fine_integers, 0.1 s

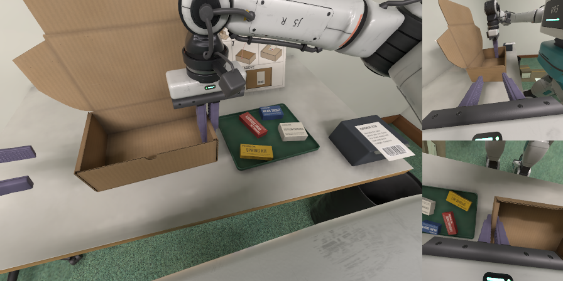R 402 -88 910, 0 0 -100, -1 100 0, 9. L 370 242 973, 20 -93 -30, -98 -21 -1, 56. Base. Head -16 52. Camera 141 -21 1235, 59 -17 -79, -27 -96 0
40223,-8777,90960,89,-31397,72,867,37030,24241,97255,16071,-13066,11810,5591,0,0,0,-2784,9064

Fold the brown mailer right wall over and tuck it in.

40728,-8827,87360,-322,-31420,-60,0,40822,24554,97414,15315,-13173,11599,5591,0,-2,-1,-2787,9063
